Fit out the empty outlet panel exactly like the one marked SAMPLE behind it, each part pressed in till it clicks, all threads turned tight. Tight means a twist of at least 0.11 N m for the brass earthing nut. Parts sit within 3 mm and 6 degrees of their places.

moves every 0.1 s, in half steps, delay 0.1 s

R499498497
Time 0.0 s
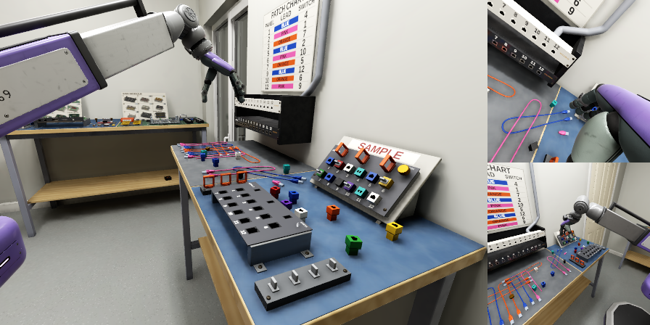C518 R484508441500600500597500524093t515490622i521603619m504605623r487605619l472601598e447468410

hold
Ri501500500r500493502l500498501
Ri502500500m501500500r500464501l501481507
Rm502500500r501442485l504457503
Rm502500500r503439464l509439482
Ri501500500r504461461l509451468
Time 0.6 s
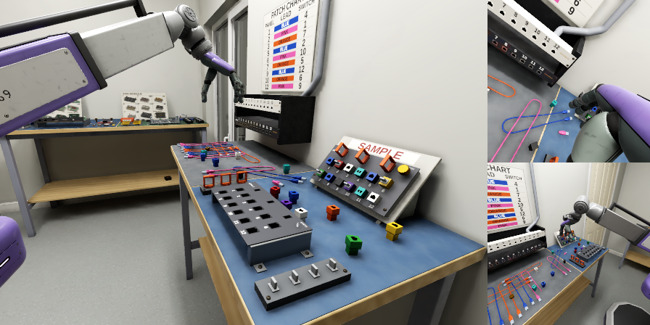C518 R484508441500600500597500524093t515490622i523603619m505605623r487559615l474571605e447468410

Rr503483472l507474470
hold
Rr500499495
Rl501499498
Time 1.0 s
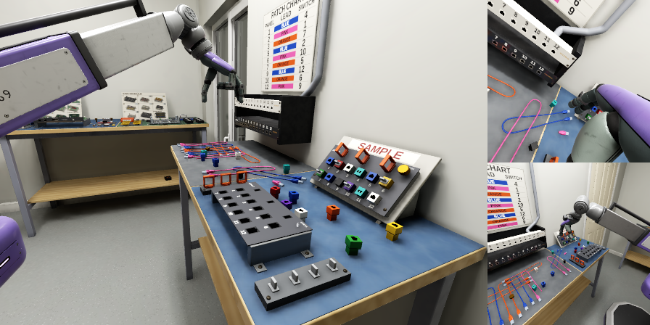C518 R484508441500600500597500524093t515490622i524603619m506605623r491532580l481533573e447468410

Rr500500498l501499498e499500502
R501500498e502500501
Rl501500499e500498500
Re499498502
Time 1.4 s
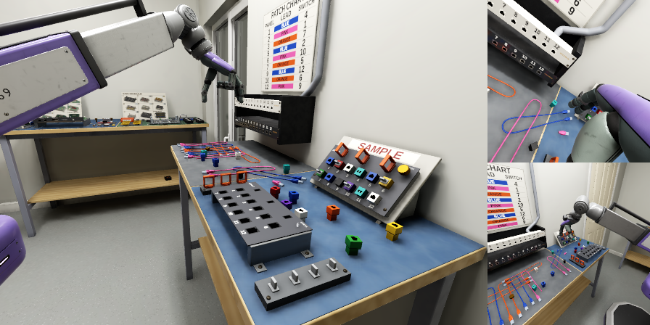C518 R484508441500600500597500524093t515490622i524603619m506605623r491532579l482532571e447468410

Re498496499
Re498496499
Re500498500
R499498497e498494499
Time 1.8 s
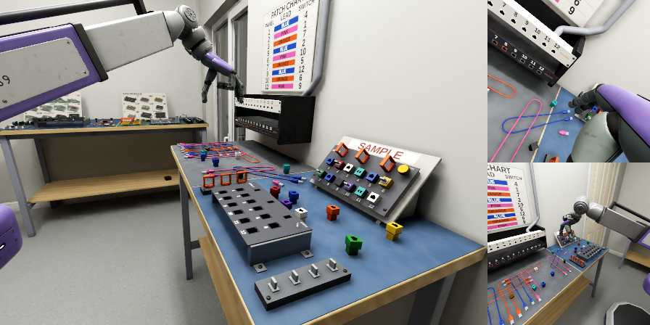C518 R484508441500600500597500524093t515490622i524603619m506605623r491532578l482532571e447467410

Re498494499
Re498496499
Re498494499
Re498494499
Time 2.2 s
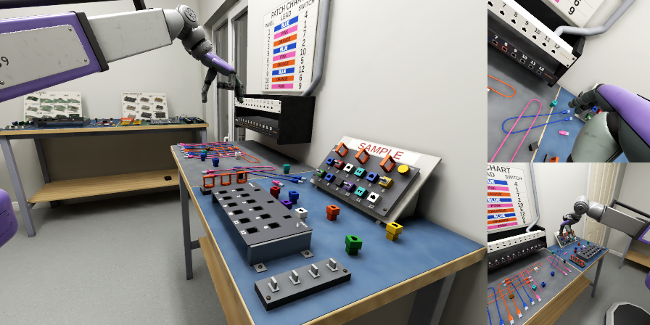C518 R484508441500600499597500524093t515490622i524603619m506605623r491532578l482532571e447466410

Re498492499
Re498494499
Re498494499
R499496497e500494500
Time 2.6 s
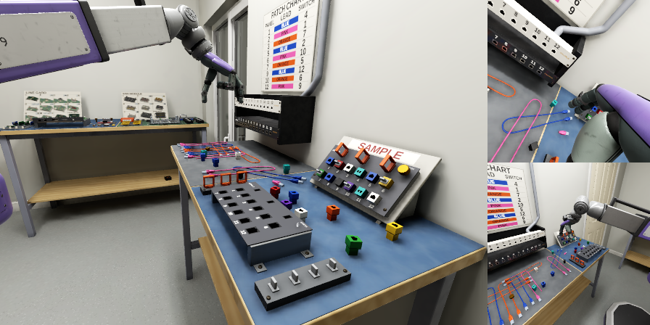C518 R484508441500600499597500524093t515490622i524603619m506605623r491532578l482532571e446465409

Re498492499
Re499496502
hold
hold
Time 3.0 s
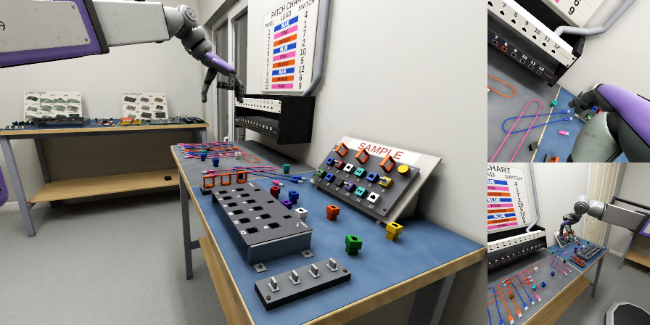C518 R484508441500600500597500524093t515490622i524603619m506605623r491532578l482532571e446464409

hold
hold
hold
hold
R497514507500488500500t500504500i500497501m500497500
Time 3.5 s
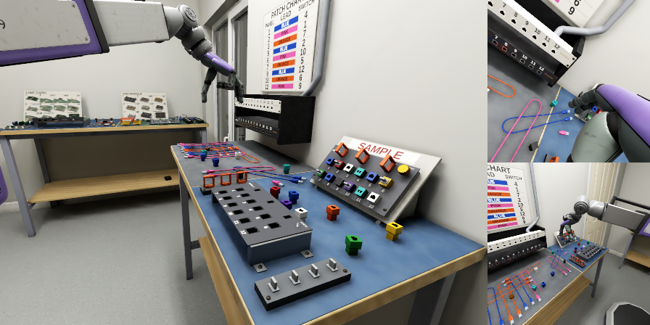C518 R484508441500600500597500524093t515490622i524603619m506605623r491532578l482532571e446464409

R493532519500474500500t500507500i500494502m500493500
R487556532500452500500t500510500i500491503m500490500
R484570539502436501500t500511500i500492502m500489500
R485578542502426501500t500511500i500491502m500489500
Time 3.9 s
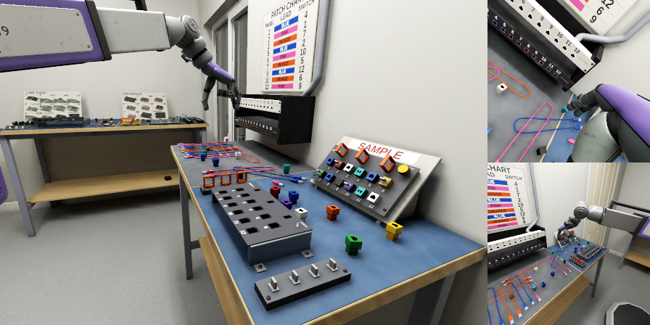C518 R481518447500600499587501550080t515500622i524595622m506595623r491532578l482532571e448472408

R485578542503424499500t500511500i500491501m500489500
R485574542503422499500t500510500i500490501m500489500
R485572542502420501500t500507500i500489500m500489500
R486572540502420501500t500506500i500489500m500489500
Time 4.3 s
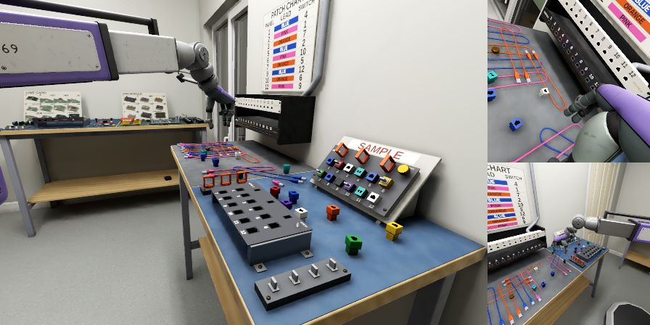C518 R479533455501600499550501586055t515512622i524583623m506582623r491532578l482532570e455484408

R486572540502420501500t500505500i500490500m500495500
R485574542504422501500t500506500i500496500m500495500
R485574542501422503500t500506500i500497500
R485576542501426503500t500506498i499494499m500493498r500499498l501500499
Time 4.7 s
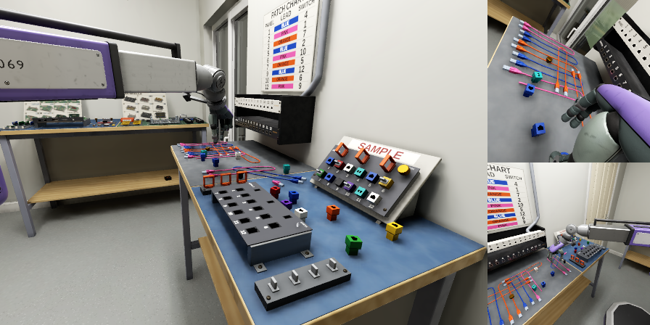C518 R476548464501600499500501600040t515519622i524574623m506574623r491532578l482532570e465497415

R486570540502434501500t500496500i500499500m500499500r500500499l500501500
R489556532502452501500t500498500
R491540522502466501500t500501501l500500501
R494520510t501516497i499494499m500494498r500499498l501500499
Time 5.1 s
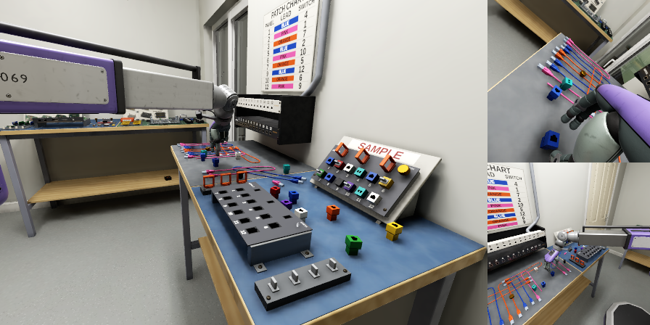C518 R473560471501600500465500594039t515519622i524573623m506573623r491532578l481533570e472507425

Rt500502500i500501500m500501500r500499500l501500501
Rt500499500i500501500
Rt499494501r500500501
hold
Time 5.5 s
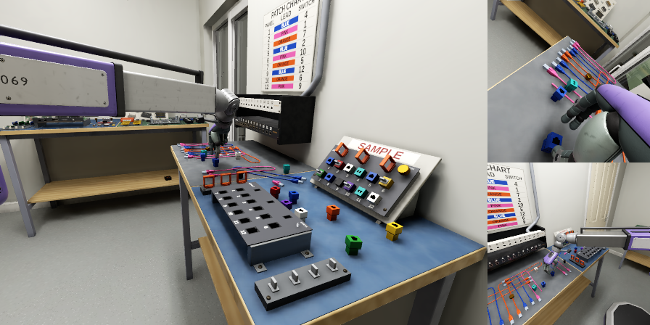C518 R473561471500600500463500593036t515522622i524573623m506573623r491531578l482532571e473508425

R501498498500498500500
R499496497500500500500
R500492496500512500500
R500486494500528500500
R500488494500552500500
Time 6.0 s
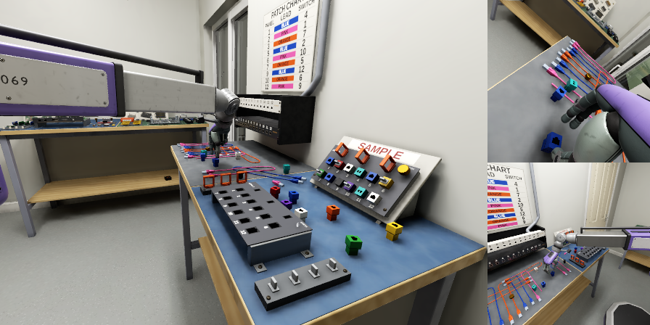C518 R473560471500600500467500595036t515522622i524573623m506573623r491531579l482532571e471507424

R500494496500574500500
R497498497500586500500
R497498497501590498500
R498496499501590498500
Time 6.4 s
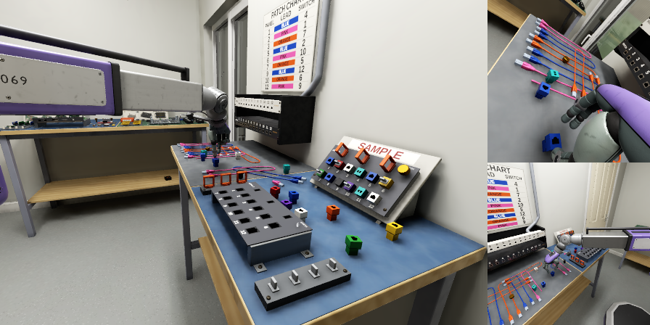C518 R473559470499600499515501599036t515522622i524573623m506573623r491531579l482532571e458507421

R498496499501588498500
R498498499501584498500
R498498499501578498500
R500504496501558498500
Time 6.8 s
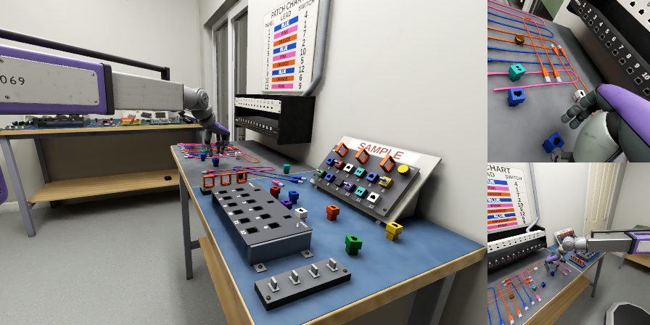C518 R473559470499600500567501574036t515522622i524573623m506573623r491531579l482532571e446507425

R500508496499536497500
R500508496499518497500
hold
hold
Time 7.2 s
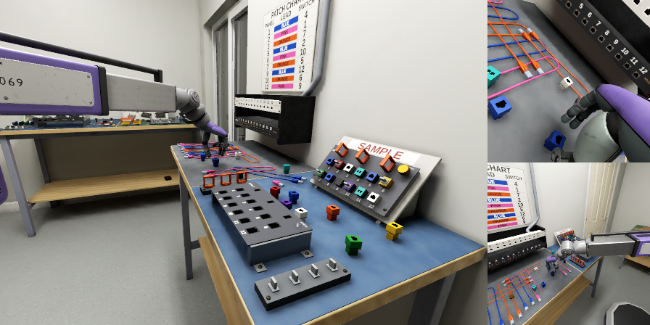C518 R473561470500600500582500557036t515522622i524573623m506573623r491531579l482532571e443508428

hold
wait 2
R500496496
hold
hold
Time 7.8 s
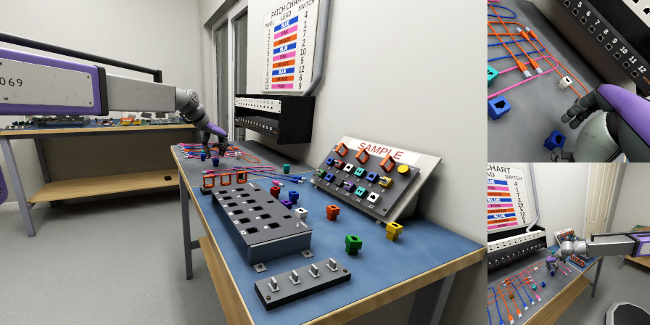C518 R473561470500600500582500557036t515522622i524573623m506573623r491531579l482532571e443508427

hold
R501508498t500502500i500499500m500498500
R500518500499502502500t500505500i500496500m500495500
R500522500
R499518497t500504500i500496500m500495500
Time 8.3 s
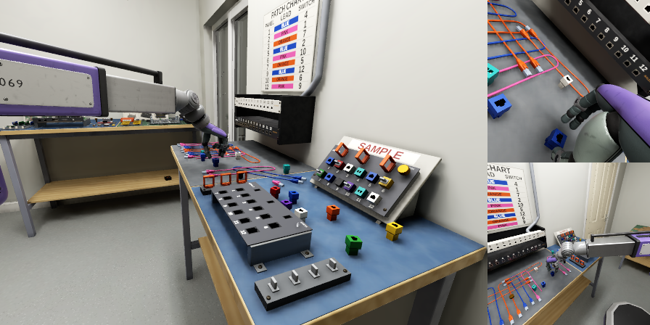C518 R473563470500600500583500556031t515525622i524571623m506570623r491531579l482532571e443510428

R499510497t500504500i500496500m500495500
Ri500496500m500495500
Rt500504500i500496500m500495500
Rt500504500i500496500m500495500
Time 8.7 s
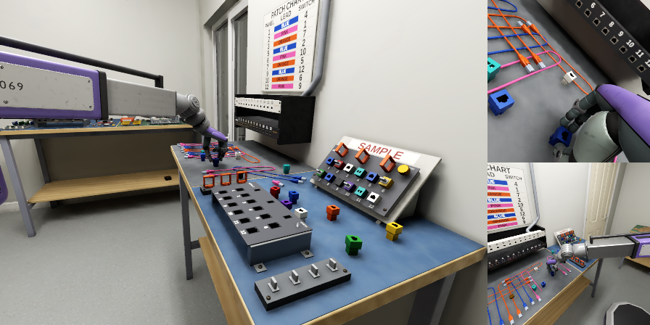C518 R473565470500600500583501556021t515529622i524566623m506564623r491531579l482532571e443512428

Rt500504500i500496500m500495500
R501494498t500499500i500495499m500499500
R499478497t500501500i500499500m500499500
R500458494500502500500t501508497i500498499m500496498r500500498l501500499
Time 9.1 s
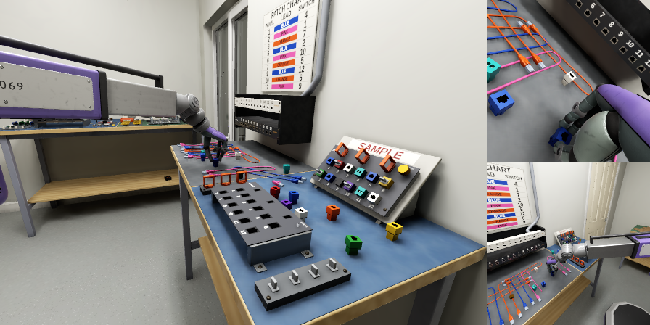C518 R473565470500600500583501556017t515529622i524561623m506562623r491531579l482532571e443511428

R504442480503514499500t502517495i499496499m500492497r500499496l501499496
R511438461504528500500t502520493i499492498m500490496l502499496
R520436435507544499500t501518494r500499496l502499496
R527442412506556496500i498490498r500499496l502500496
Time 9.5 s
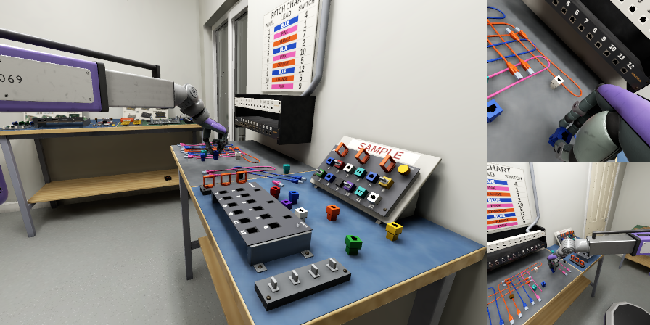C518 R475554465500600502589499546014t516533622i524562623m507561623r492530576l483531567e442502424

R530460393507566494500i498491498m499489495r500499496l501499496
R530480389507570494500r500499496l501499496
R532492388507572494500t502517493r500499496l500499496
R531498390505572493500
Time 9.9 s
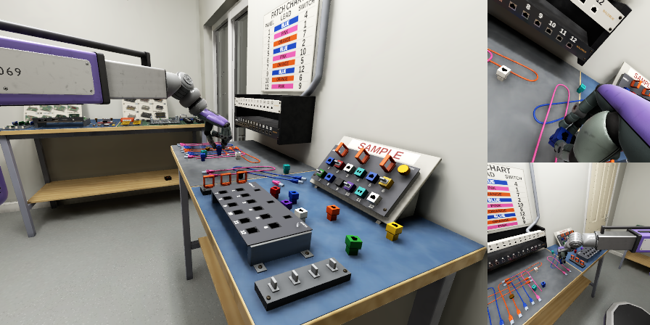C518 R480547446505600507600495504014t515532622i523561623m507561623r492529571l484530562e440498413

R531500390504574491500t502518493m499490496r500499496l500500498
R531500392502574490500r500499496l501501498
R531500392500574489500
R531500392499572491500r500500496l500501498
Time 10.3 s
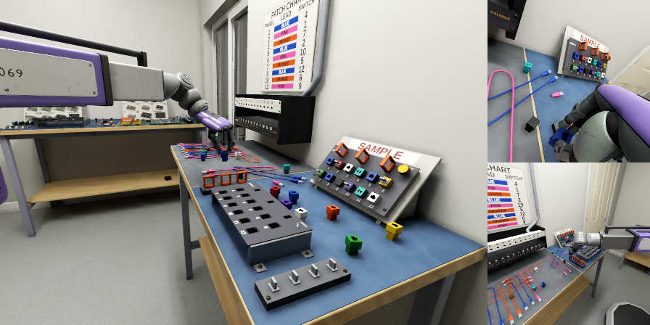C518 R487547425513599506590491457014t515532622i523561623m506561623r492528568l484530558e443500407

R531500390499572491500
R532502388497570490500
R533510392497564492500
R531518402496556494500i499493498r500501498
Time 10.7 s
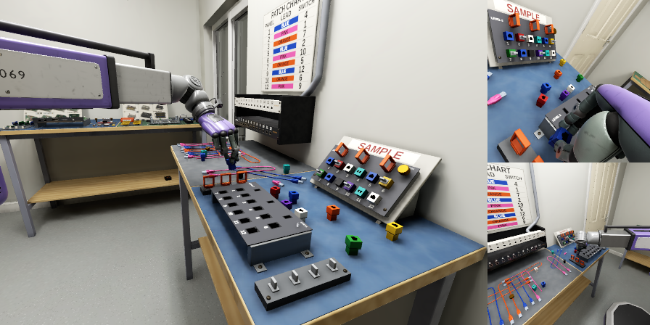C518 R493548404521598498560486421014t515532622i523561623m506560623r492528565l483531556e452502402

R524524425496542494500
R514526450497528497500
R506518474498516499500
R502508490
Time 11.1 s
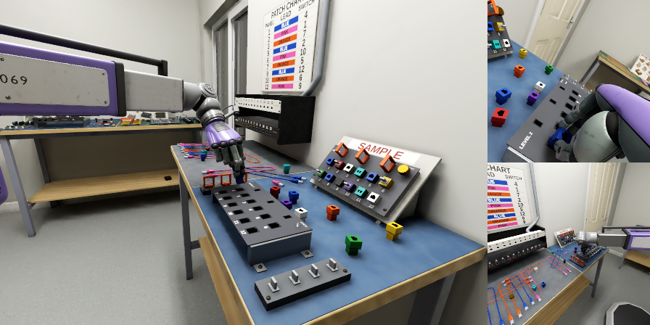C518 R497552391522597492537484409014t515532622i523561623m506560623r492529564l483531556e458507398

hold
hold
hold
R501504498497496501500
R500510496497494503500
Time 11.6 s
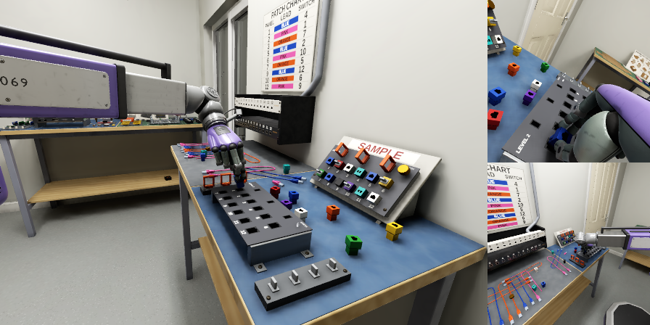C518 R497553390522597491536483408014t515532622i523561623m506560623r492529564l483531556e459507398

R498510495
R493504495
R492500499
R495498502501500503500
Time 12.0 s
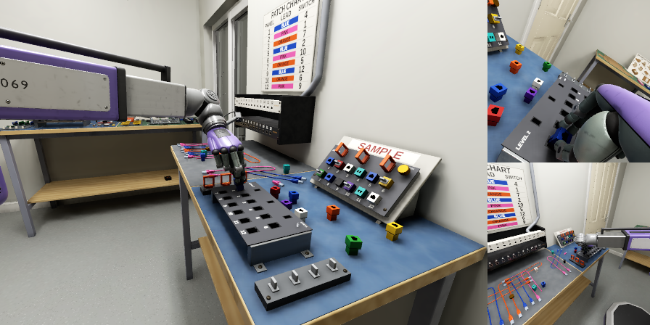C518 R497554390521597490538482409014t515532622i523561623m506561623r492529564l483531556e458509398

R502500501506500513500
R510504496511500526500
R516506492514500534500
R519506490515500532500
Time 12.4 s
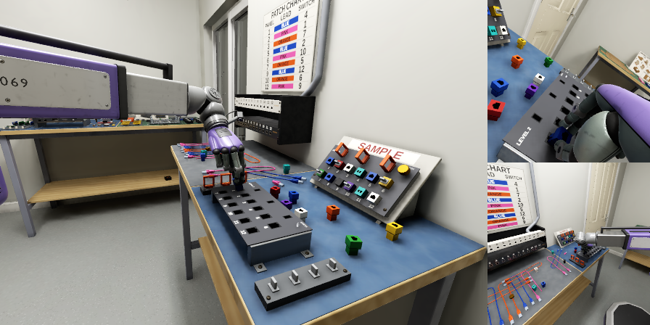C518 R498555390510599494540490409014t515532622i523561623m506561623r492529564l483531556e464506396

R512502492509500521500
R504500495
hold
hold
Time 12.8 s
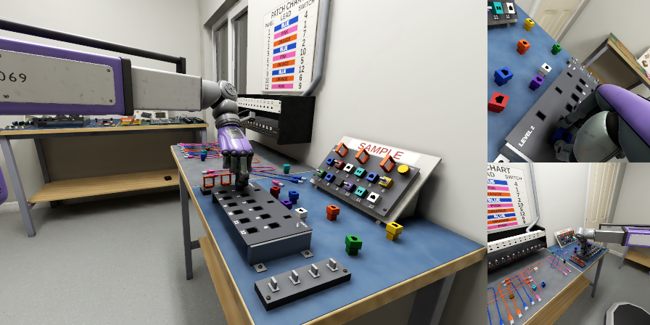C518 R499556389498600499540500408014t515532622i523561623m506561623r492529564l483531556e469504394

R499506497t501509497i500496499m500495498
R499512497t501500500i500501500m500500499r500499500
R499512497t500499500m500501500r500500501
Rr500500499
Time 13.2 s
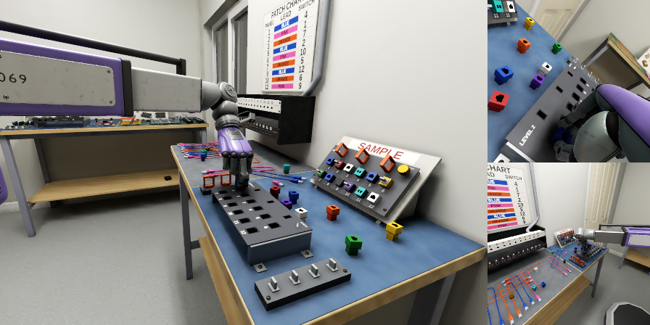C518 R499558389498600499540500408016t515530622i523562623m507561623r492529565l483531556e469506394

Rt500500499i500501500m500501500r500500499
R501496498t500499500i500502500m500502500r500500499
R500484500501502498500t500496500i500505500m500505500r500500501
R498472499501504496500t500496500m500506500r499501506l500500502
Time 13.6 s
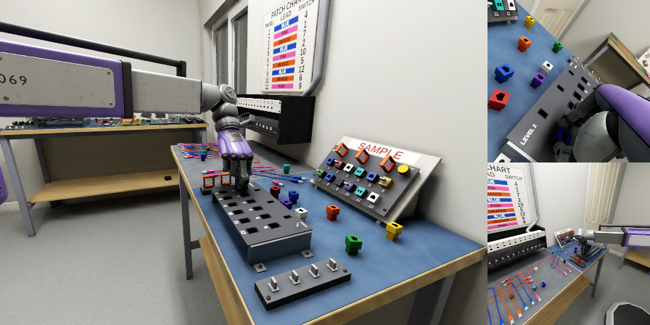C518 R499558389498600499540500408019t515529622i523563623m507563623r492529565l483531556e469505394

R498474499501504496500t500498500m500504500l499500507
Rl499501511
Rt500501500r500502508l499501510
Rl500501506
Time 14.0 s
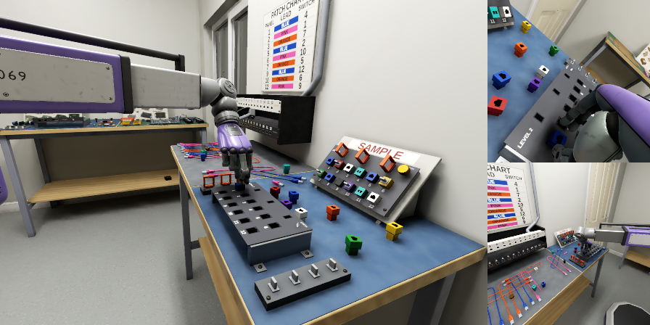C518 R499554390500600500538500408026t515526622i523567623m507568623r492530571l482531564e469503395

Rr500501504l501501504
Rt500503500i500497500m500496500r500501502l500501503
R498500499t500505500i500496500m500494500
R498502499i500496500m500494500
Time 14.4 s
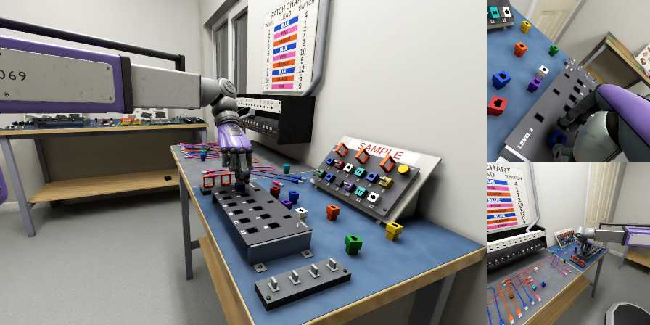C518 R499554390500600500538500408023t515528622i523566623m507566623r492531578l482532570e469503395

Rt500504500i500496500m500494500
R499500497t500504500i500496499m500494499
Rt500504500i500496499m500494500
R499500497t500504500m500495500
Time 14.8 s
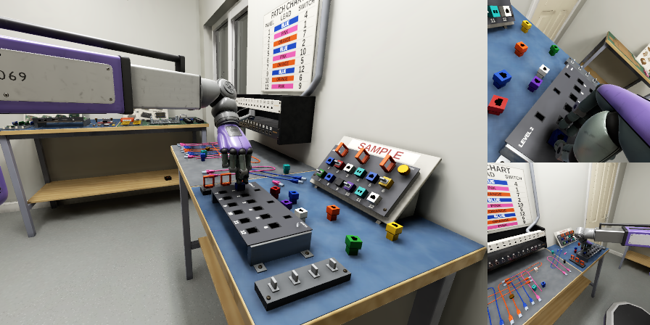C518 R499555390500600500538500408011t515533622i523561622m507558623r492532578l481532570e469503395

Rt500504500m500495500
R499500497t500504500m500495500
R499500497t499504500
R499504497t499504500i500501500
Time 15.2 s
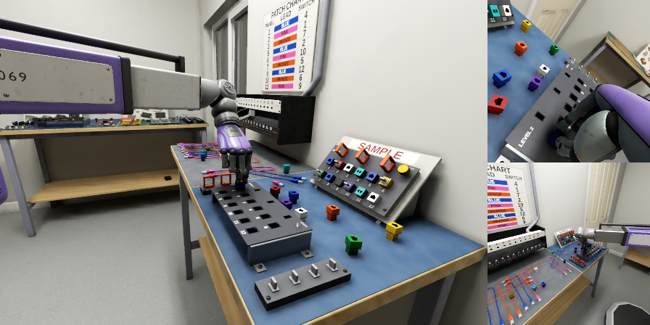C518 R499555390500600500538500408003t516538622i523559622m507552623r492532578l481532570e469504395

R501512498t500504500
R501518498t500501500i500505501
R501524498t501508497i500501500m499496498r500499499l501500499
R501526498r500499497l501499498
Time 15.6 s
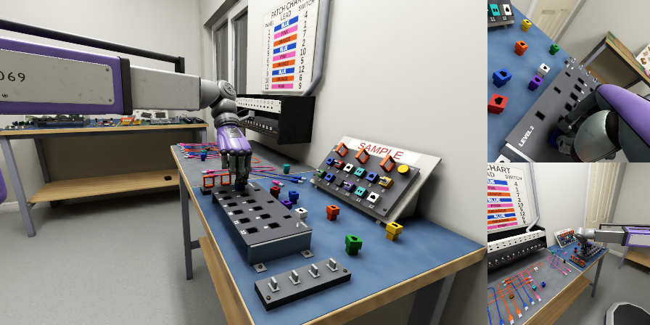C518 R499556390500600500538500408002t515539622i523562622m507551623r492532578l481532570e469504395

hold
Rt501507498r500499497l501499498
hold
hold
R501504496t501504499i500501501m501500500
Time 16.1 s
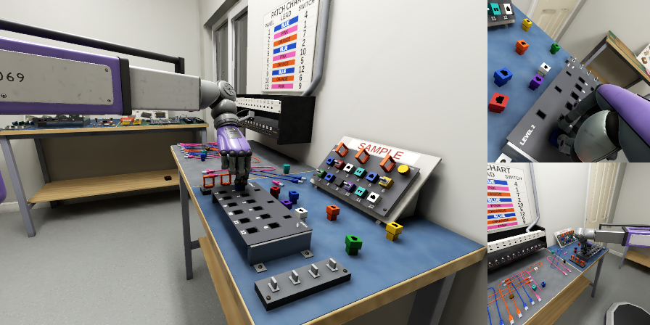C518 R499556390500600500538500408000t515540621i523561622m506549622r492530575l482531567e469504395

R503486497500498500500t501495500i500506501m501510501r499500501l500501501
R517478496498480499500t500485501i500510501m501520502r499501502l500501502
R531478497500458500500t500481501i500510500m500521501r500501503
R545486501500436500500i500507500m499515500r500501502l500501502
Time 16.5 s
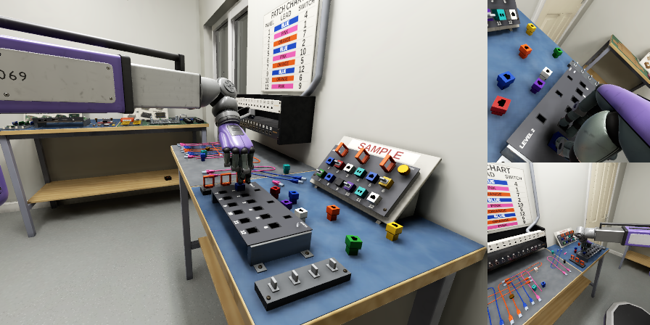C518 R502553390499600500549500413024t515529622i523570624m507567624r491531577l482532569e469502393

R552492504501422498500t500493500i500504499l500501502
R553494502501414498500i500502499
R553496502501410498500i500501499
R551496501501410498500
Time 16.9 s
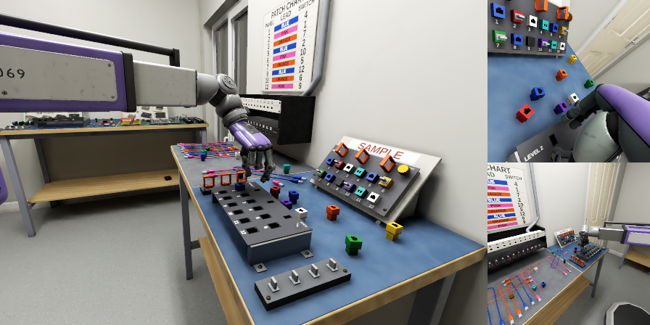C518 R512553391499600499587501451036t515522622i523573624m506573623r491532578l481533570e469501383

R553498502503412499500
R555498503503414499500
R559500502503416497500
R572512503503436497500
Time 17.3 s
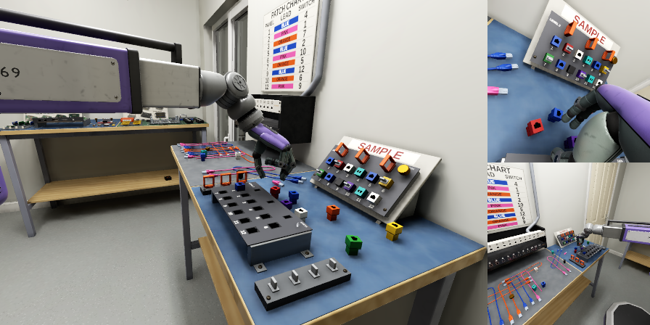C518 R522553392499600499600501507037t515522622i523574623m506573623r491532578l481533570e476501370

R579524502503460497500
R564536502503480499500
R534540501
R511528500
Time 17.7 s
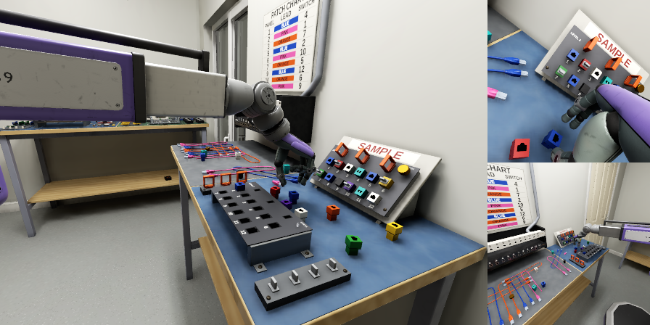C518 R534559393499600500597501526037t515522622i523574623m506573623r491532578l481533570e488507367

hold
hold
hold
R499508497t500504500i500497500m500496500
R499518497t500506500i500496500m500495500
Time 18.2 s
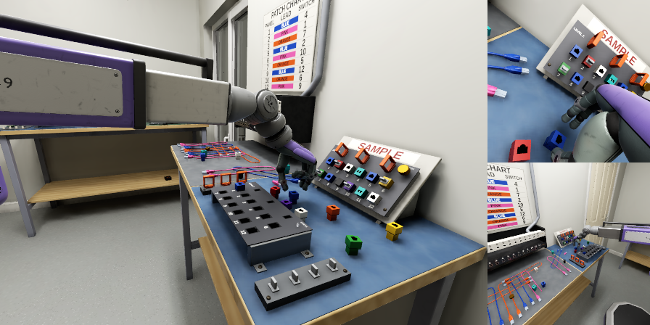C518 R535561393500600500597500526037t515522622i523574623m506573623r491532578l481533570e489509367

R499522497i500496500m500495500
R499516497t500505500i500496500m500495500
R499508497t500504500i500496500m500495500
Rt500504500i500495500m500495500
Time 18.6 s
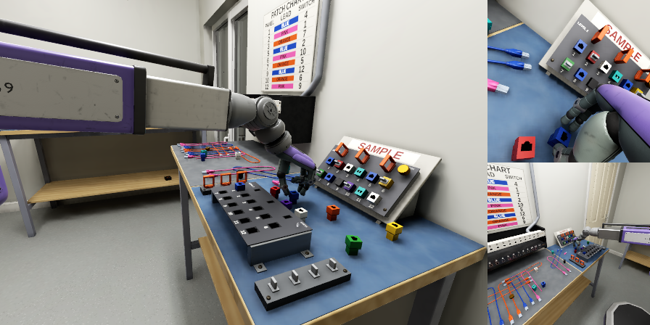C518 R535565393500600500597500526024t515528622i523569623m506567623r491532578l481533570e489512367

Rt500504500i500495500m500495500
Rt500504500i500495500m500495500
Rt499500500i500495500m500499500
R499496497t500502499i500499500m500498499
